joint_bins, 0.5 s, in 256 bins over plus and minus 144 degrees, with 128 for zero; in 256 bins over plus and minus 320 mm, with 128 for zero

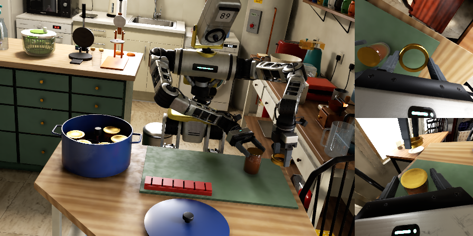R joints 76 -7 -112 91 -8 -64 -75, 450 220 107, 78 57 -25, 59 -81 0, 82. L joints 108 30 -124 59 -69 82 126, 571 292 152, -3 11 -99, 97 23 0, 72. Torso joints 448. Base. Camera 1859 -167 817, -92 4 -39, -1 99 12

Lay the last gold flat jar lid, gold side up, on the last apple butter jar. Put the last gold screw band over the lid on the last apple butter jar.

126 127 127 126 125 129 129 189 131 131 127 137 127 127 134 148 128 128 128 128
